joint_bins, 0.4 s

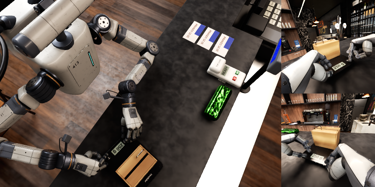R joints 117 115 -127 131 -89 32 -151, 366 -247 33, 18 63 -76, 98 -13 13, 0, tips 21 44 80, 18 47 124, 6 44 75, -10 40 66, -22 38 59. L joints 53 25 -74 120 16 -49 78, 396 -143 37, 9 -64 -76, -83 37 -41, 10, tips 15 -34 124, 21 -59 125, 4 -60 126, -13 -60 122, -28 -62 109. Torso joints 767. Camera 546 -273 915, -21 36 -91, 85 53 1

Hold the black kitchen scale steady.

126 126 122 126 127 121 125 0 128 128 128 128 128 128 128 128 128 128 128 128 128 128 128 128 128 128 128 128 128 128 41 128 128 129 128 128 128 128 128 128 128 128 128 128 128 128 128
